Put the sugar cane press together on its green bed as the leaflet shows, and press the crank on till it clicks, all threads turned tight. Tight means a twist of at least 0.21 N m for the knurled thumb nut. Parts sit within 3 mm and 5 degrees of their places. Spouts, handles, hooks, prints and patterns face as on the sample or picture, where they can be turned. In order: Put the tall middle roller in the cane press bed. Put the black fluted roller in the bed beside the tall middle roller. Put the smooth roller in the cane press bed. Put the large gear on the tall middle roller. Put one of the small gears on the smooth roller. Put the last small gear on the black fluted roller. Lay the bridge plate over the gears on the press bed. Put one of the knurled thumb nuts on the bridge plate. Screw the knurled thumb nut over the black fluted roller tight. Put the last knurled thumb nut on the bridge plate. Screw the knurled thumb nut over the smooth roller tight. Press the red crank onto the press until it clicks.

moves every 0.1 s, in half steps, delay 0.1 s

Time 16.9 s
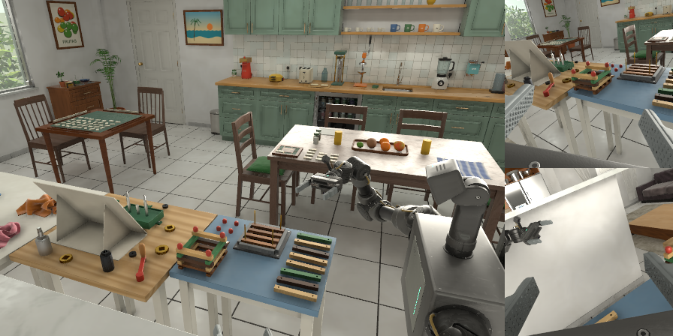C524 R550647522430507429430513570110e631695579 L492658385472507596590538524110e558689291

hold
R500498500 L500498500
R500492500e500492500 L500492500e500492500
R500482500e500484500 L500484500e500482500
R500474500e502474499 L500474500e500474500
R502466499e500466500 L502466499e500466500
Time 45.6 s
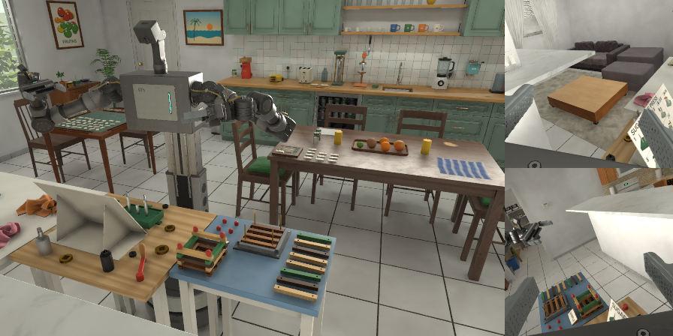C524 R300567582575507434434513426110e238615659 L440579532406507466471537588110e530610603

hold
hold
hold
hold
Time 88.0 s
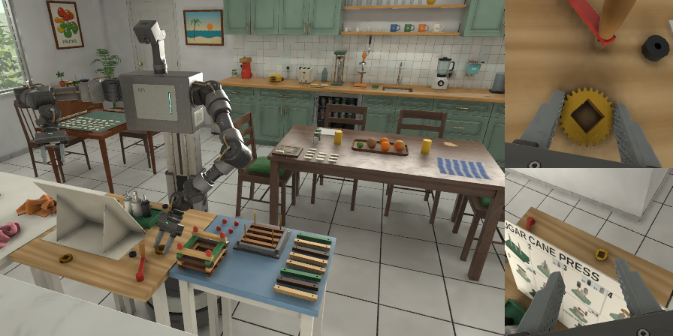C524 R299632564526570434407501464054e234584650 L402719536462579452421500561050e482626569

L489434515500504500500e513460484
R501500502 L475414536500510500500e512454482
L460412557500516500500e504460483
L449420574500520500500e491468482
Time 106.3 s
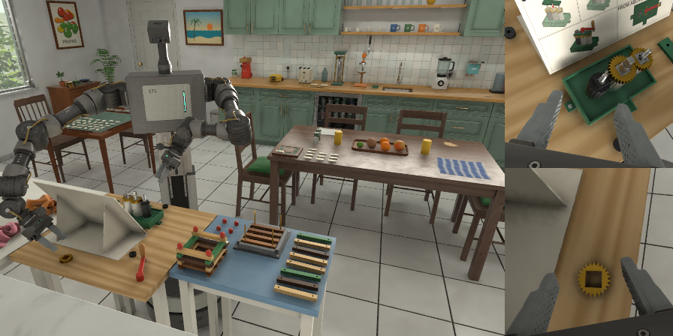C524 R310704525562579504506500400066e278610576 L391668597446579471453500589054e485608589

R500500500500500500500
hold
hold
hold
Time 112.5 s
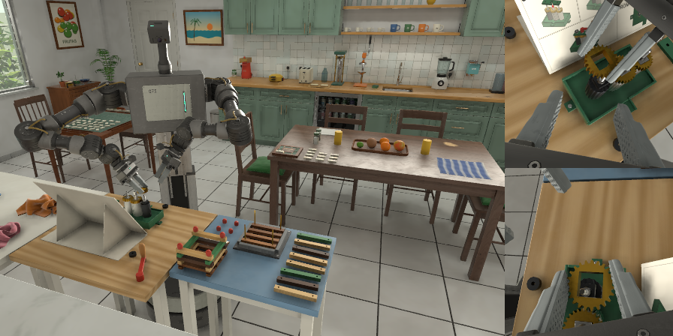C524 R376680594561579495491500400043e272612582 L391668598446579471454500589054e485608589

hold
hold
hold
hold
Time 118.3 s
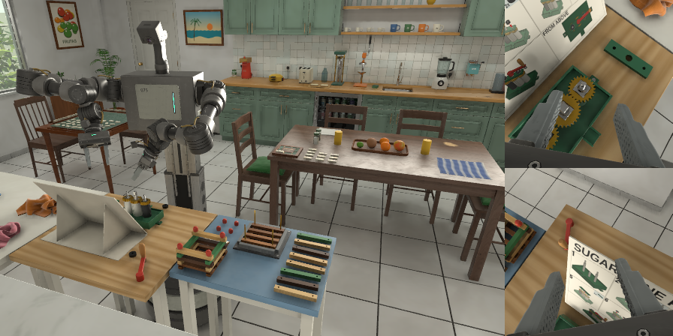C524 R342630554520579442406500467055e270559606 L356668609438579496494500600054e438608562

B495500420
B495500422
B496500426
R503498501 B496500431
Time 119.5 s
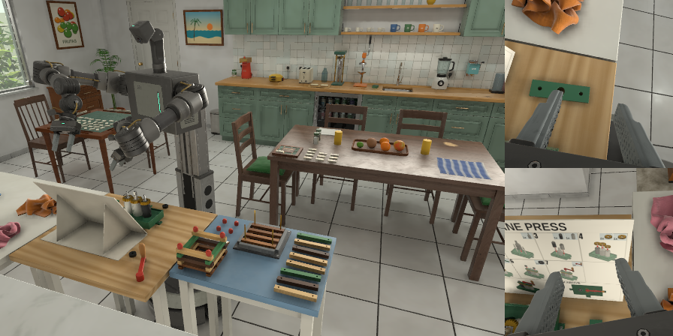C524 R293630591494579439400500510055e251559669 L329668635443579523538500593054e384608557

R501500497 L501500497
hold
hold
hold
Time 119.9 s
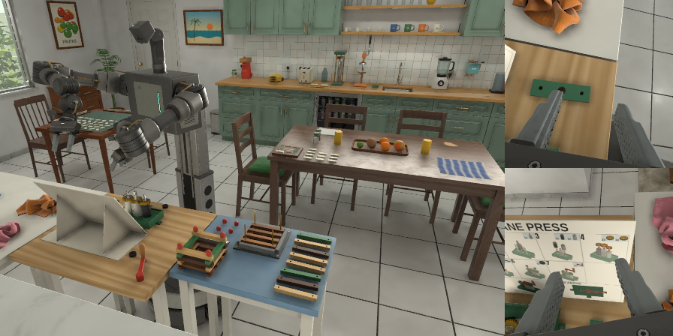C524 R294630590494579439400500509055e251559668 L330668634443579523537500593054e384608557

R508526514502502499508 L518490480500500500487
R515554528504504500500 L538482455
R523584542506506500500 L557474426501494502500
R527596547506508500500 L565474410501488504500
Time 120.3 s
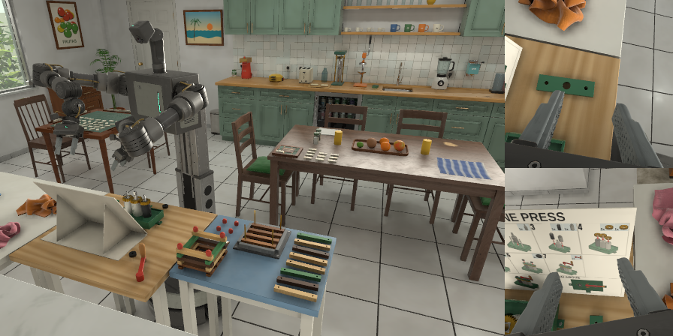C524 R296639595493580441401500512063e251564666 L335665627442579522536500593041e394605551

R528606554506510500500 L567478396502480506500
R528604555506510500500e517562461 L561484394503476507500
R527604558506508500500e520564462 L558486396501472508500
R527606558508508499500e520576464 L557488394501470508500
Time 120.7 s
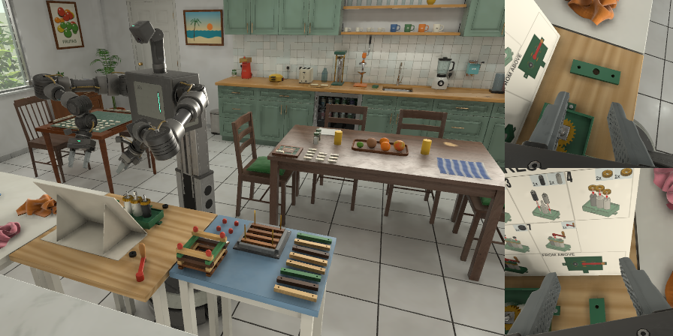C524 R301660606490583445402500518063e253577659 L348662606436575514521500598041e425605542

R526606556508510499500e525588466 L556488392502468510500
R528606555508510499500e527592470 L557490387502468510500
R529606557506510498500e528592478 L559490387500468511500
R527606558506508498500 L559490387498466512500
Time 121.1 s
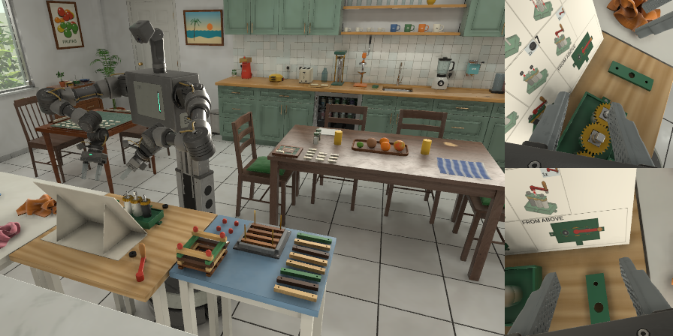C524 R307681616487585450403500524063e258595653 L359659584430571500500500600041e458605545

R527606558506508498500 L557490389498466512500
R524602555508508499500 L555490388498466512500
R521588548506508500500 L557494387498466512500e598470547
R517566536504506499500 L557498387497464510500
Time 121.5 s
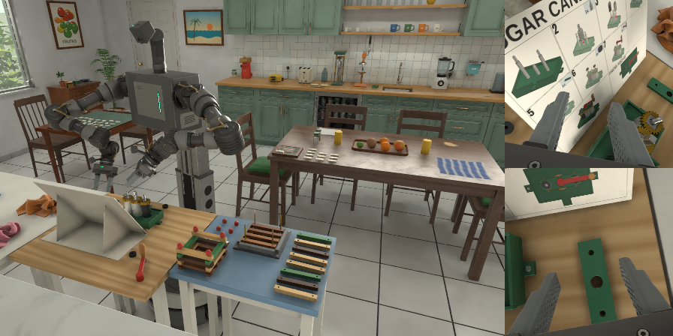C524 R312700627486588454404500530063e263614655 L370658562427566483477500597041e482602553

R511538522502504499500 L558506385495464510500
L555516388495466510500
L551530390495466510500
L545544396495466510500
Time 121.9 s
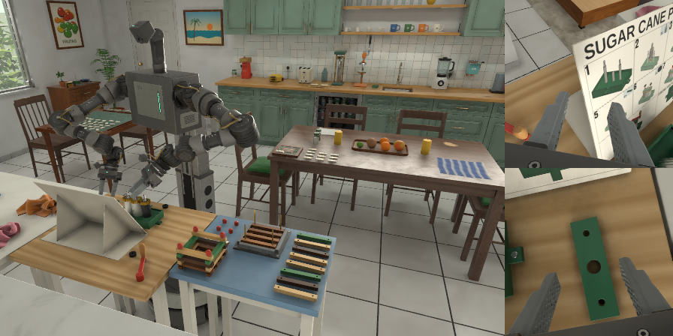C524 R313705630485588455405500531063e263618657 L381660540429560464455500589041e492599560

R499500498 L531572415495470509500
L513594441496476506500
L492612475497486503500
L477616502e450580494
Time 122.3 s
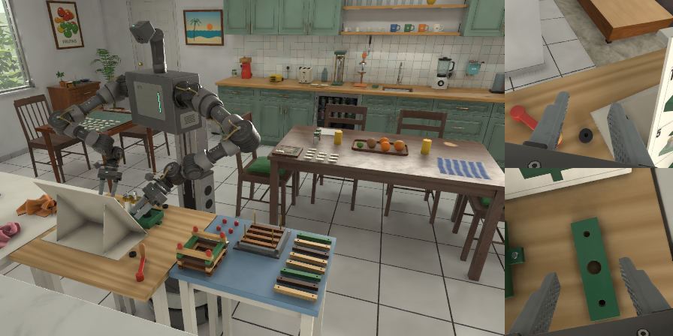C524 R313705630485588455405500531063e263618657 L385677527433556451441500581041e489609560

L469618519
L468614523
L474598521
L480574514
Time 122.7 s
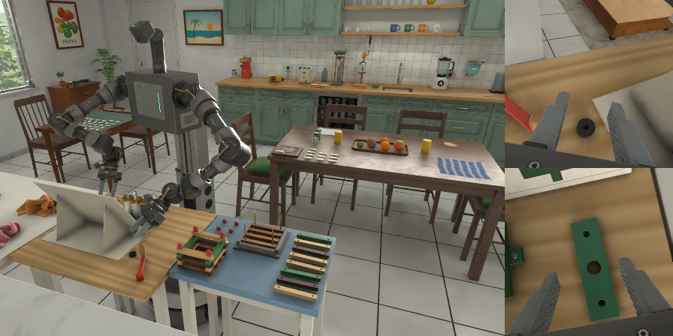C524 R313705630485588455405500531063e263618657 L379699530433556451441500581041e479624561

L488542509500498500500
hold
hold
hold
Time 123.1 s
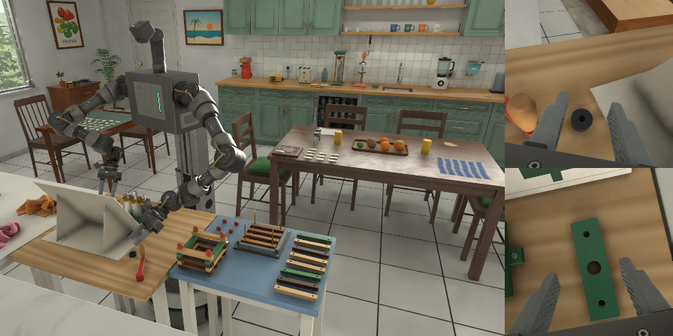C524 R313705630485588455405500531063e263618657 L378704531433556450440500580041e476629562

hold
R502510495494498500500e489504515
R498518490486498503500e481508529
R494524491484498504500e482500526
R493522494489500504500
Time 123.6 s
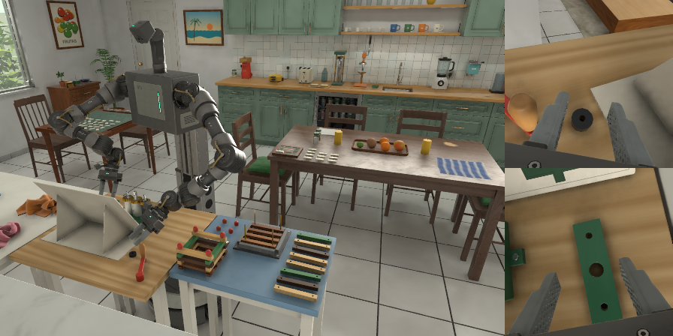C524 R313708628484585450405500530063e261619661 L378704531433556450440500580041e476628562

R495522493491500504500
R501522491490498502500e517484467
R497522488488498503500e501516508
R493526492e490548547
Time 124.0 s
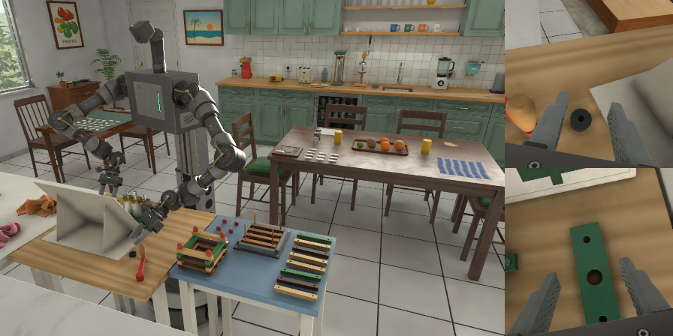C524 R313713627483582445405500530063e262619659 L378704531433556450440500580041e476628562

R488536498494500502500e498556548
R495534498e508542525
R499526496e511528511
R502512495497500499500e507514502
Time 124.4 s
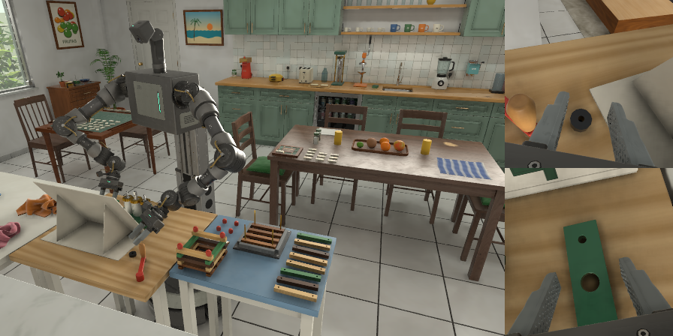C524 R311719626482579442405500530063e262627666 L377704531433556450440500580041e476629562

hold
R500502500
R498500501500500500460
R499500503500500500460
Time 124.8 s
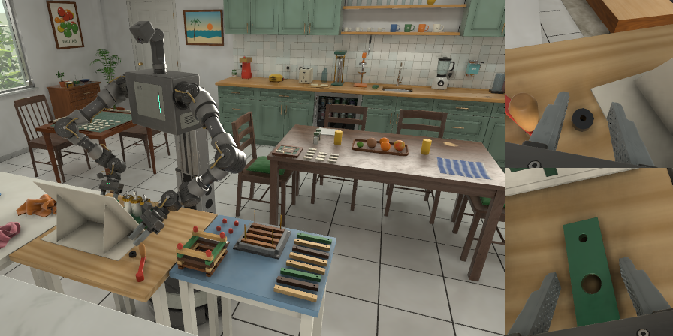C524 R311720626482579441404500530063e262628666 L378704531433556450440500580041e476629562

R501500502500500500460
R502500499500500500460
R501500497500500500460
hold
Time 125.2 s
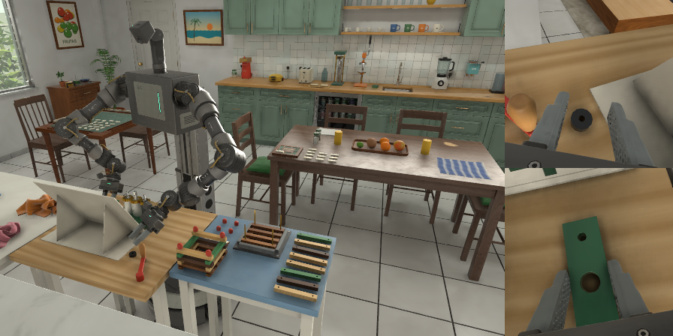C524 R312720626482579441404500529040e262628666 L378704531433556450440500580041e476629562

hold
hold
hold
R498482501e491496510
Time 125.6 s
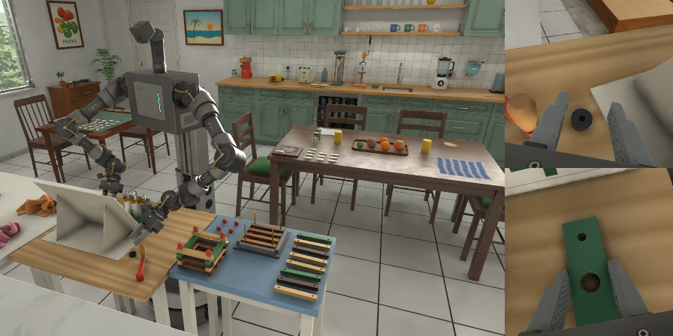C524 R312720626482579441404500529040e262628666 L378704531433556450440500580041e476629562

R502462499500498500500e482494524
R518432491500486500500e469488540
R538412481500472500500e464490555
R549404472500462500500e465494559 L501500502
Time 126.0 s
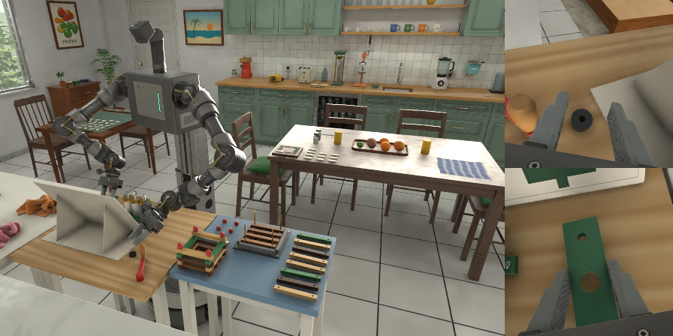C524 R315709624487579441402500521040e257627673 L378704531433556450440500580041e476628562

R550406469497460499500
R550412469497458499500
R552416469500458500500
R553424471501458502500
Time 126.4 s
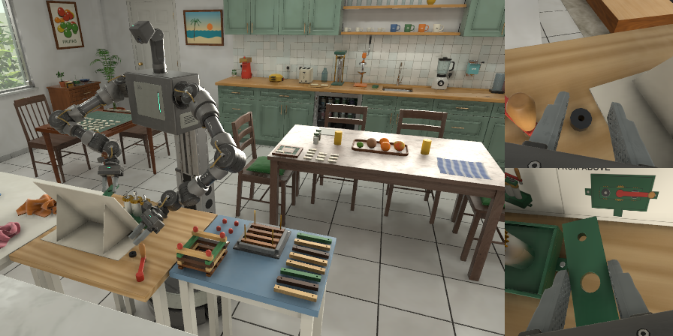C524 R325691618505579438400500493040e254618670 L378704531433556450440500580041e476629562

R552428473501458502500
R551436476500458500500
R551440478500458500500
R551450476500458500500
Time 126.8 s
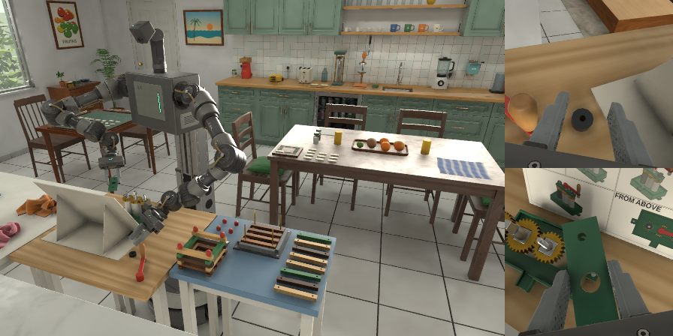C524 R335679613521579443406500465040e256603658 L378704531433556450440500580041e476629562

R552458475500458500500
R552470473500458500500e513466473
R551478476500458500500e518476476
R551488476499458498500e517488478
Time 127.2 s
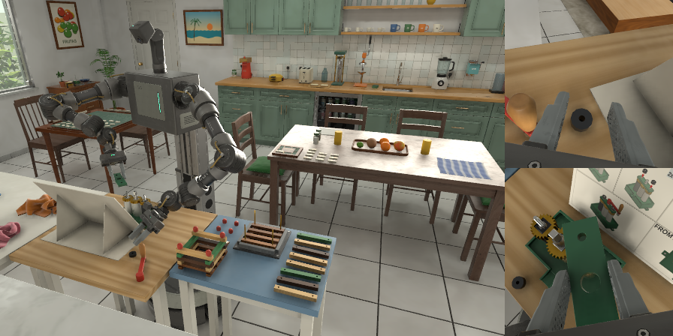C524 R345673608536580452420500440040e259595652 L378704531433556450440500580041e476629562

R550500478499458498500e521498477
R548512479500458500500
R547518477500458500500
R549524476500458500500
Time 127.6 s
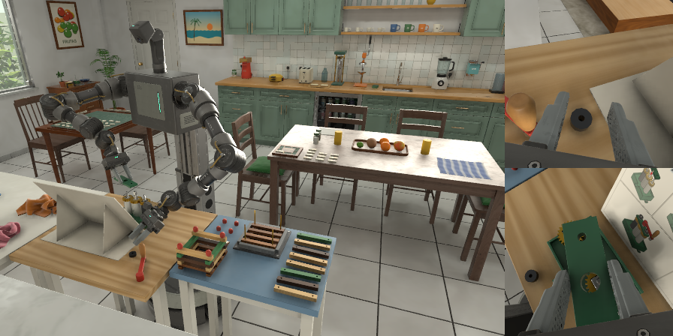C524 R354675603549579464441500419040e265596646 L378704531433556450440500580041e476629562

R548524479500460500500
R540520482500464500500
R531516486500472500500
R519508493499484498500
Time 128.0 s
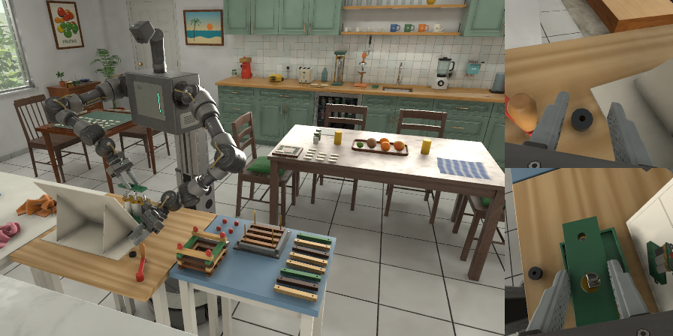C524 R363679599556580478463500407040e272598640 L378704531433556450440500580041e476629562

hold
hold
R498498501
hold
